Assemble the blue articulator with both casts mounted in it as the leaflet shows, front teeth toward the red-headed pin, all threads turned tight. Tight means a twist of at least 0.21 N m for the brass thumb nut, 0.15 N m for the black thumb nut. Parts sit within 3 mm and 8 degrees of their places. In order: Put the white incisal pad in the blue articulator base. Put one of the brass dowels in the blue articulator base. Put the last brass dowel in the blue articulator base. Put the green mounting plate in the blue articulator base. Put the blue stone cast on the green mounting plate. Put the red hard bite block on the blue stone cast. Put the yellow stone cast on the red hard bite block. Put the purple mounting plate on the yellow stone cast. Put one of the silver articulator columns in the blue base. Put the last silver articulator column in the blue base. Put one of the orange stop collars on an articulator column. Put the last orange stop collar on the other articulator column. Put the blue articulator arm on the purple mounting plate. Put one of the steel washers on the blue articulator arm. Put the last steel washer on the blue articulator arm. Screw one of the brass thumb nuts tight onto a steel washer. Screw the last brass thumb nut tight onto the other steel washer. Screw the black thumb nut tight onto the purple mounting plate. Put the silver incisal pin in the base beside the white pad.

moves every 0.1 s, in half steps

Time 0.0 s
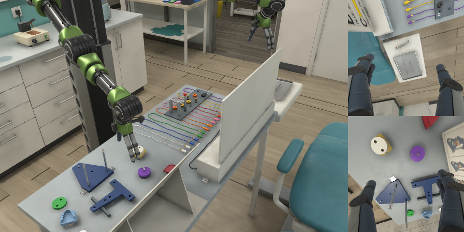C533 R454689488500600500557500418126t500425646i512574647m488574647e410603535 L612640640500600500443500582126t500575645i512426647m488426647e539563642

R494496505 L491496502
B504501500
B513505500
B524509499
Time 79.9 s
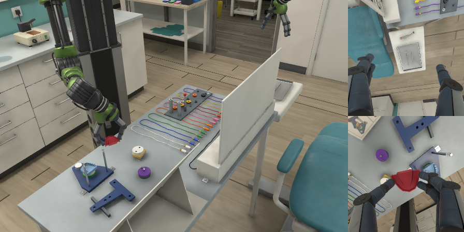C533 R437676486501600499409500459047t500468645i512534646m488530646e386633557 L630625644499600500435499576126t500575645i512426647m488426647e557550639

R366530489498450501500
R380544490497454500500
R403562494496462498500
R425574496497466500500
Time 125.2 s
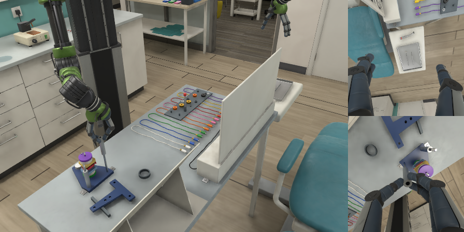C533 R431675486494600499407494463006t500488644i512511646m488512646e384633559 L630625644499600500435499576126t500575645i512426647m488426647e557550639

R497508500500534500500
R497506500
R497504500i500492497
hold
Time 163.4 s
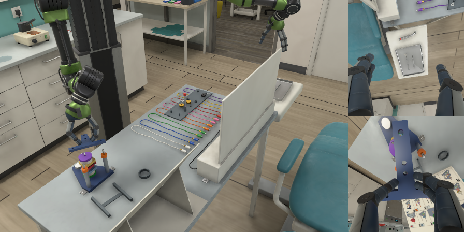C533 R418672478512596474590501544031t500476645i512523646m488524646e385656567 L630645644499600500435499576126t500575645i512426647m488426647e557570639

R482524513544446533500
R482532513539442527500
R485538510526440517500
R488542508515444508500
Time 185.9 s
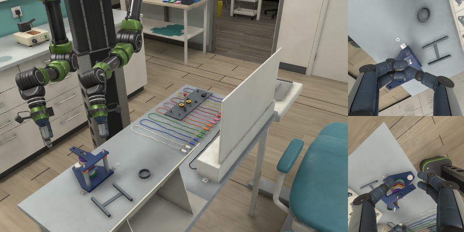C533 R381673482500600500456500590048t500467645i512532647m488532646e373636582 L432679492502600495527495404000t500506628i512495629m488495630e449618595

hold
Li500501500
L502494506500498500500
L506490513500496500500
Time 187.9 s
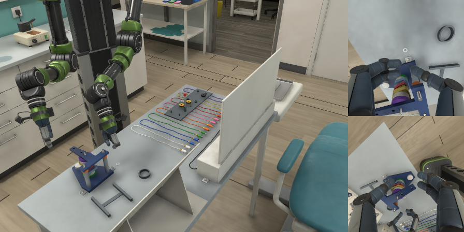C533 R381674481500600500456500590048t500467645i512532647m488532646e373636582 L436699501503600495557495418017t500518630i512483631m488483631e449620598

R500538503e500538497 L500538503e499534496
R500552503e500548500 L500554503e498544494
R501558502e500550500 L501560502e498546494
R501554502e500550500 L501554502e499546496
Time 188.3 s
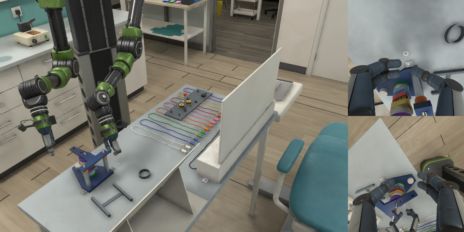C533 R381684481500600500456500590048t500467645i512532647m488532646e373643582 L436709501503600495557495418017t500518630i512483631m488483631e448627597

R501548504e499550498 L501548504e499548498
R501546504e500548500 L501546504e499548498
R501542504e500548497 L501542504e500548500
R500528503e500544494 L500528503e501546502
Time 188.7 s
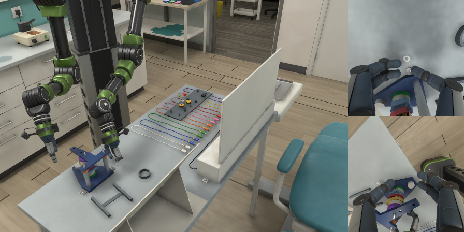C533 R381692482500600500456500590048t500467645i512532647m488532646e373652582 L436717501503600495557495418017t500518630i512483631m488483631e448636597

hold
hold
hold
hold
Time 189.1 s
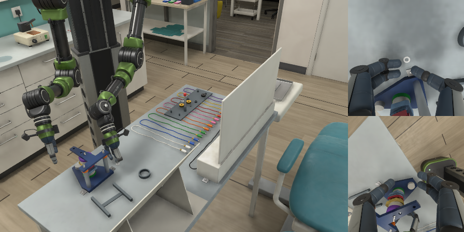C533 R381693481500600500456500590048t500467645i512532647m488532646e373656582 L436718501503600495557495418017t500518630i512483631m488483631e448639598

hold
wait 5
L504498505
hold
hold
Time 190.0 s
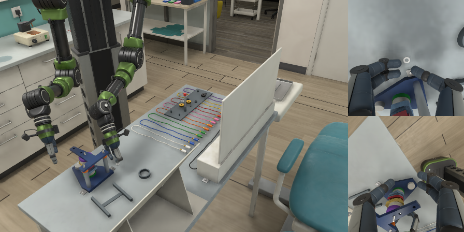C533 R381693481500600500456500590048t500467645i512532647m488532646e373656582 L437718501503600495557495418017t500518630i512483631m488483631e449640598

hold
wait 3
L498512501
L500524500
L501530502
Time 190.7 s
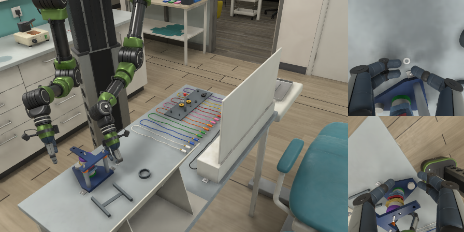C533 R381693482500600500456500590048t500467645i512532647m488532646e373656582 L436720501503600495557495418017t500518630i512483631m488483631e448639597

L501528502
hold
L500506503
hold
Lt500496500i500504500m500504500
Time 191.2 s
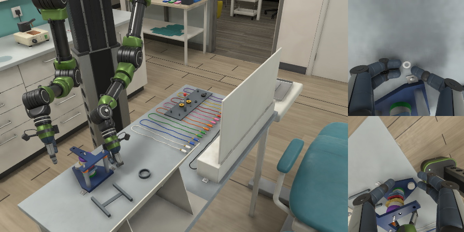C533 R381693481500600500456500590048t500467645i512532647m488532646e373656582 L436724500503600495557495418017t500518630i512483631m488483631e448637595

Lt500495500i500505500m500505500
Lt500495500m500505500
Lt500495500i500505500m500505500
Lt500495500i500505500m500505500
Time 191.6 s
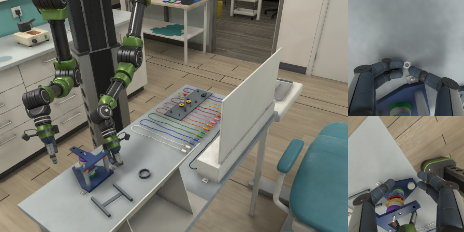C533 R381693481500600500456500590048t500467645i512532647m488532646e373656582 L437724501503600495557495418007t500512629i512488631m488488631e448637595

Lt500495500i500505500m500505500
Lt500501500i500500499m500505500
Lt500499499i500502499m500500499
Lt500496498i500503498m500501499
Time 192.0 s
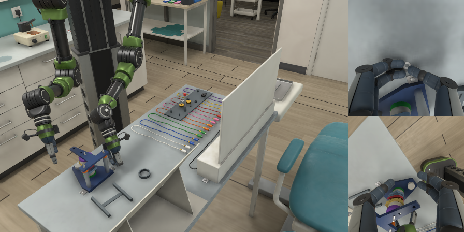C533 R381693482500600500456500590048t500467645i512532647m488532646e373656582 L437724501503600495557494418003t500512630i512489631m488493631e448637595

Lt500495498
Li500504498m500501499
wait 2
L500478503
L500454503
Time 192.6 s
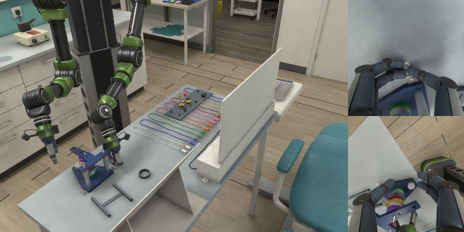C533 R381693481500600500456500590048t500467645i512532647m488532646e373656582 L437723501503600495557495418002t500511630i512488631m488494629e448638596

L500418500
L499394498
L496376495
L494372490
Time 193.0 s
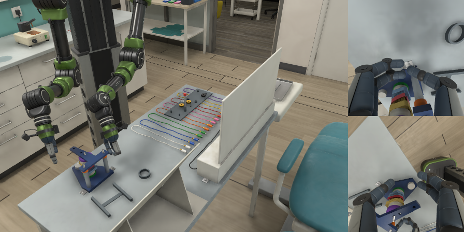C533 R381693482500600500456500590048t500467645i512532647m488532646e373656582 L436706500503600495557494418002t500510630i512488631m488494629e449641600

L487380479
L481394469
L476418457
L474444451
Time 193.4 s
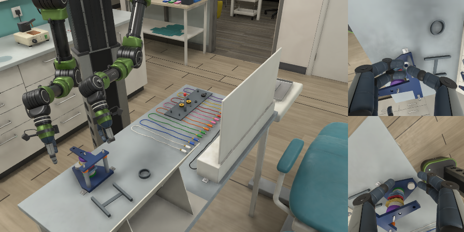C533 R381693481500600500456500590048t500467645i512532647m488532646e373656582 L433686494503600495557494418002t500510630i512488631m488494629e447637594

L474470451
L479490460
L486512475
L494524490
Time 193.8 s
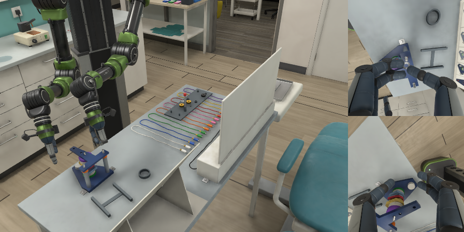C533 R381693481500600500456500590048t500467645i512532647m488532646e373656582 L429683487503600496557495418002t500510630i512488631m488494629e444629586

L498522501
L500510503
hold
hold
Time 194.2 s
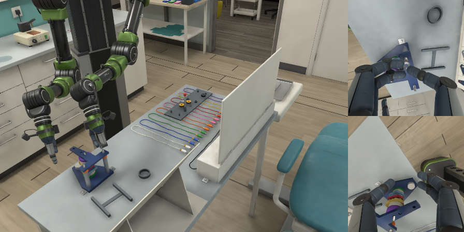C533 R381693481500600500456500590048t500467645i512532647m488532646e373656582 L429687486503600495557495418002t500510630i512488631m488494629e443629586

hold
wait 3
L503500503
L503504503
L503508503498500501500
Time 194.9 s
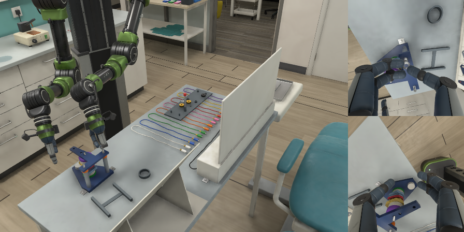C533 R381693481500600500456500590048t500467645i512532647m488532646e373656582 L429687486503600495557495418002t500510630i512488631m488494629e444629586

L501510502
L501510502500500503500
L501510502
L503508503
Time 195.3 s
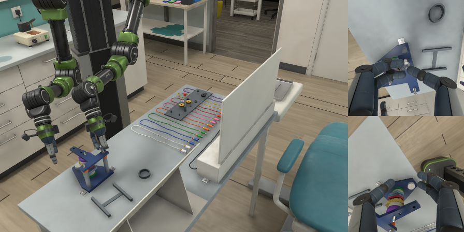C533 R381693481500600500456500590048t500467645i512532647m488532646e373656582 L429690486501600495557495418002t500510630i512488631m488494629e444629586

L501506504
L501504504
L500502503
L500504503
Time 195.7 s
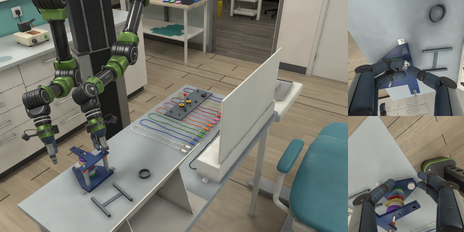C533 R381693481500600500456500590048t500467645i512532647m488532646e373656582 L429691486501600495557495418002t500510630i512488631m488494629e444629586

L500506503
L500508503
L500510503
L500510503
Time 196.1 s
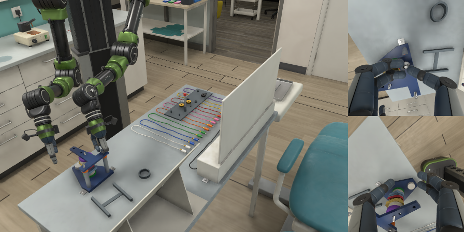C533 R381693481500600500456500590048t500467645i512532647m488532646e373656582 L429692486501600495557495418002t500510630i512488631m488494629e444628585

L500510503
L500508503
hold
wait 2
Rt500499501m500501501
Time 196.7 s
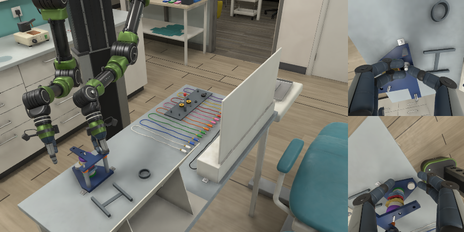C533 R381693482500600500456500590048t500467645i512532647m488532646e373656582 L429694486501600495557495418002t500510630i512488631m488494629e444628585

Rt500494502i500506501m500507502
Rt500480504i500520503m500520504
Rt500468502i500533502m500528502
Rt500468499i500534499m500535498
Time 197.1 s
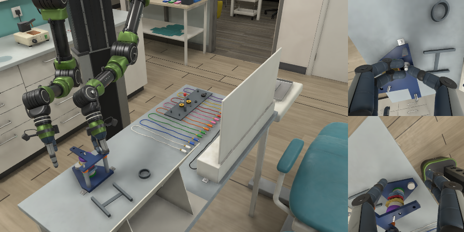C533 R381693481500600500456500590094t500444649i512555650m488553650e373656582 L429694486501600495557495418002t500510630i512488631m488494629e444628585

Rt500476497i500525497
Rt500487497m500515497
hold
hold
Rt500503500i500496500m500496500 Lt500498499i500504498
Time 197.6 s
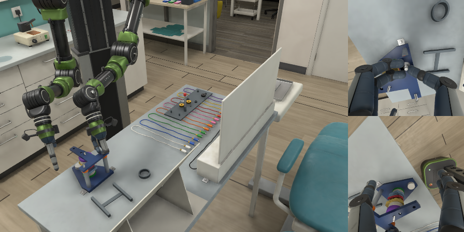C533 R381693481500600500456500590126t500426646i512574647m488573647e373656582 L429694486501600495557495418002t500510630i512488631m488494629e444628585

Rt500511500i500488500m500488500 L500500503500502500500t500499499i500501499
Rt500511500 Lt500501500i500499500m500499500
Rt500510499i500490499m500490499 L500496503500500500500t500502500i500498500m500498500
Rt500510499i500491499m500490499 L501478504500498500500t500504500i500496500m500496500
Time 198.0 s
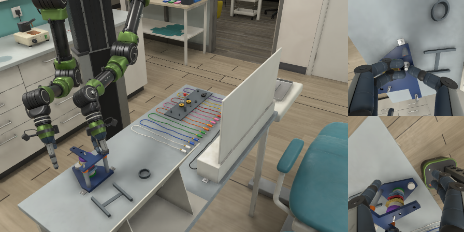C533 R381693481500600500456500590105t500438646i512560647m488560647e373656582 L429694486501600496557496418005t500512630i512487631m488493629e444628585

R501496504t500511500i500490500m500489500 L505458506500496500500t500505500i500495500m500495500
R501478504t500512500i500489500m500488500 L517446517500492500500t500505500m500492501
R501460504t500512500i500488500m500487498 L533444529500490500500t500504500i500498500
R504454502t500512495i500489496m500488494 L557450551500486500500
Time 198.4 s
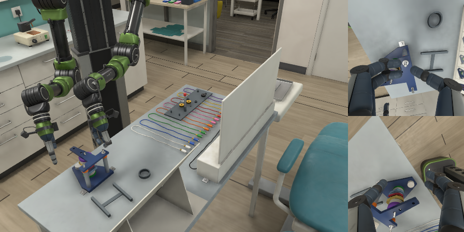C533 R381690482500600500456500590081t500450646i512549647m488547646e373656582 L431686488501600495560496420015t500517630i512483631m488486630e445631588

R510458502500498500500t500512490i500489491m500487488 L580460568500482500500
R529466506500490500500t500513485i500487485m500488486 L600474588500476500500
R554472514500482500500t500511488i500488487m500489490 L609484599500472500500
R585476525500472500500t500511493i500489492m500490495 L614490607503468500500
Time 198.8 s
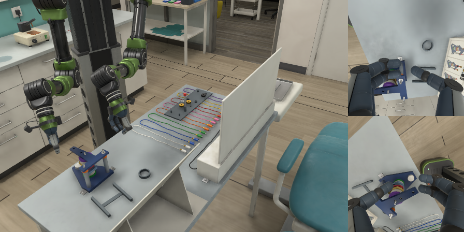C533 R387683483500600500449500586046t500468631i512531632m488530632e373656580 L450680504502600495572495431017t500518630i512483631m488484630e453642600

R608480533500464500500t500510497i500490497m500490498 L613494609503468500500
R625482543499456498500t500511499i500489499m500488499 L613494612503466500500
R634486554500454497500t500503499i500498499m500498499 L611496613502464499500
R634488564500452497500t500507497i500495498m500495498 L610494614502462499500
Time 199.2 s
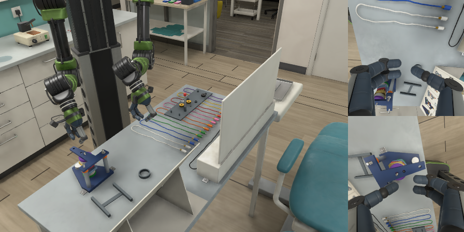C533 R410680490500600500428500570027t500477629i512522630m488521630e374656580 L471679523502600496585496448017t500518630i512483631m488484630e460650615

R634492572500452497500t500505500i500495500m500497500 L608496615503462500500
R629494579500450497500t500506498i500495499m500495499 L606494617503462500500
R624496585500450497500t500501501i500499501m500498501 L603496619503460500500
R618498594502450496500t500502500i500498500m500498500 L601496619502458499500
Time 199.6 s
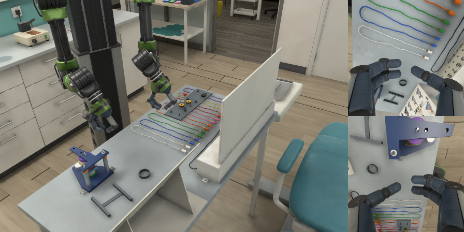C533 R434680504500600499410501544018t500482628i512518630m488517630e376656581 L490678544502600497595497469017t500518630i512483631m488484630e465654630

R613500600502452496500t500507497i500494498m500495498 L599496621502458499500
R607504606502452496500t500501500i500499500m500499500 L597494625503458500500
R601506611502452496500t500498502i500500501m500501501 L596494626503458500500
R595508616502452496500t500496503 L593494626503456500500
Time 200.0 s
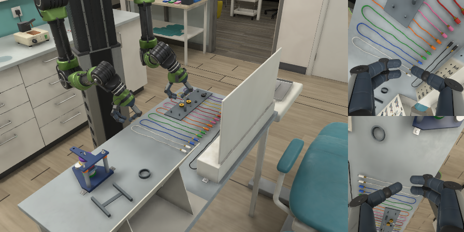C533 R451680520502600500402502519014t500484628i512516630m488515630e377656582 L505677563502600498600498492017t500518630i512483631m488484630e465655643

R589510621502452496500 L592496627502456499500
R582512625502454496500 L589496630502456499500
R576514630502454496500 L587496631502456499500
R568518634502454496500 L583494632503456500500
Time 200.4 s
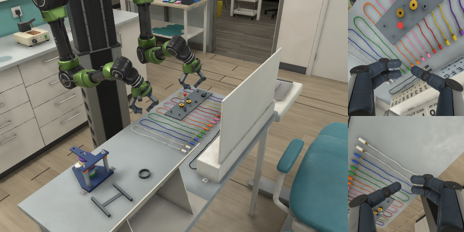C533 R467682542503600501401503490017t500482630i512517631m488517631e378656583 L522676586502600498598499519017t500518630i512483631m488484630e462656651

R561522635503456497500 L581494633503456500500
R554526636503456497500 L580494635503456500500
R548530638503458497500 L578496636502456499500
R544536639502460496500 L577496637502458499500
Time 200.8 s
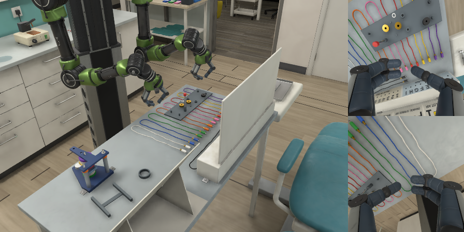C533 R479688570503600502408504460017t500482630i512517631m488517631e380655584 L538675613501600499588500548017t500518630i512483631m488484630e459656652

R538542639503462497500 L572494638503458497500
R534552637503466497500 L571494640504460499500
R532560631503468497500 L568494642503460500500
R527566614500476497500 L568494642503462500500
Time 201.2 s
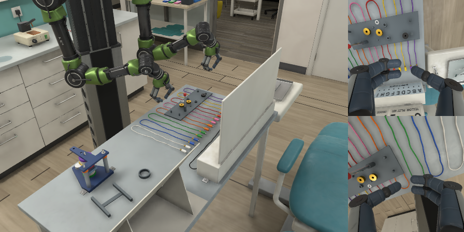C533 R486697594503600503419505441017t500482630i512517631m488517631e383655585 L551674638500600499573501568017t500518630i512483631m488484630e463656649

R526568594500482497500 L563496643502462499500
R521560567500490497500 L562494645502464499500
R514548541502494499500 L559494645502464499500
R507528520 L558492646503466500500
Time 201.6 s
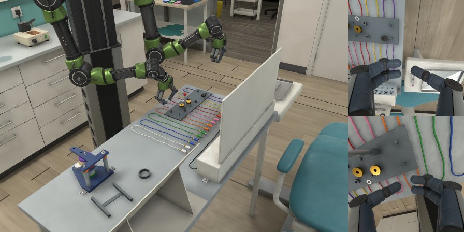C533 R490708606504600503423505436017t500482630i512517631m488517631e387655587 L563674664500600499556501583017t500518630i512483631m488484630e473655648

L553494647503468500500
L552494648503470500500
L547496642502472499500
L539504625502476499500
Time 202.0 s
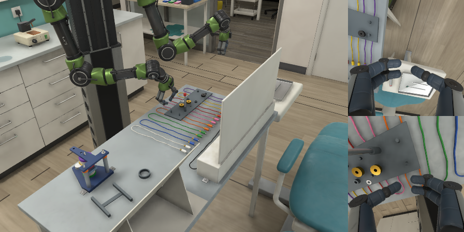C533 R490709606504600504423505436017t500482630i512517631m488517631e388655587 L572673689500600499540501592017t500518630i512483631m488484630e487653654

L531514600502482499500
L519526568503488500500
L511530541503492500500
L503522519502494499500
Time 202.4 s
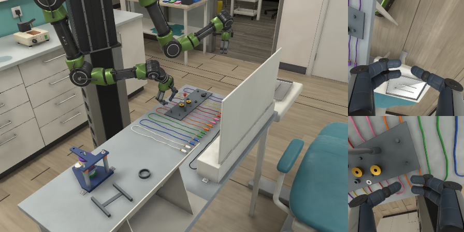C533 R490709606504600504423505436017t500482630i512517631m488517631e388655587 L576678701499600499533501594017t500518630i512483631m488484630e493650658

hold
hold
hold
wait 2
L496498498
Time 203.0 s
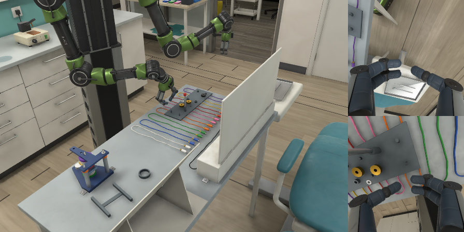C533 R490709606504600504423505436017t500482630i512517631m488517631e388655587 L576678701500600499532501595017t500518630i512483631m488484630e493650659

hold
L494498500
hold
hold
hold
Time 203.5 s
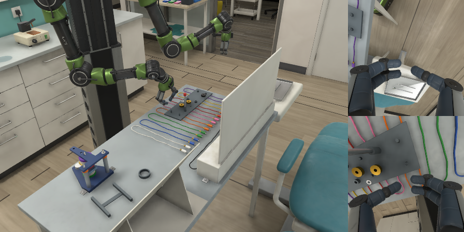C533 R490708606504600504423505436017t500482630i512517631m488517631e388655587 L576678701500600499532501595017t500518630i512483631m488484630e493651658

B500501500
L497498500 B498507500
B493519500
B489533500
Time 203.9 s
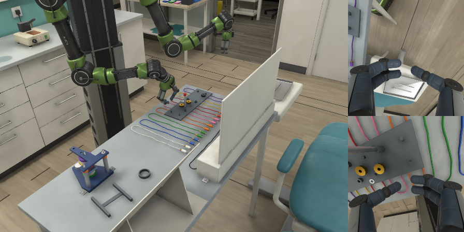C533 R492708610504600504423506436017t500482630i512517631m488517631e390655590 L579677704500600500532500595017t500518630i512483631m488484630e495651662

B486542500
B485546500
B485545499
B488538499
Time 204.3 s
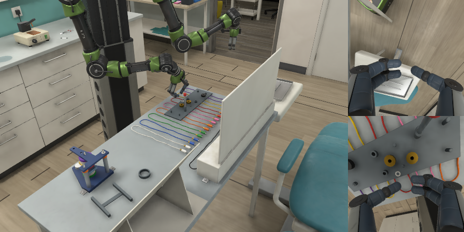C533 R506709628504600503423505436017t500482630i512517631m488517631e402655606 L593679723500600499532501595017t500518630i512483631m488484630e507650677

B492527500
B496513500
hold
hold
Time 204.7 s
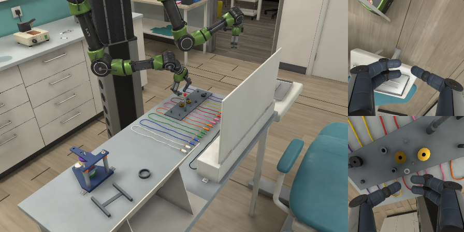C533 R508708631504600504423505436017t500482630i512517631m488517631e406655612 L595678725500600499532501595017t500518630i512483631m488484630e512651683

hold
hold
hold
hold
